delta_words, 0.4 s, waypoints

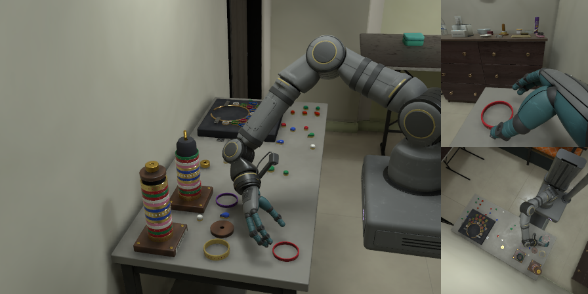R 95 664 816, 62 67 -41, -48 -10 -87, 68, tips 13 -1 104, 17 80 105, 3 80 106. Base. Camera 709, -2 48 88, 100 4 0

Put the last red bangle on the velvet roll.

R right 23 down 26 near 18 ccw 1 open 1t500500500i500501501m500500500 B500500500
